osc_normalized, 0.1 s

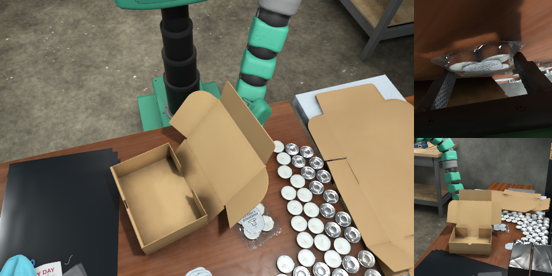R 604 22 18, 60 -41 -69, 57 82 0, 81. Camera 970 -144 736, -52 14 -84, 26 97 0

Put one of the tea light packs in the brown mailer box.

[-0.004, 0.005, 0.006, 0.000, 0.000, 0.000, -0.35]
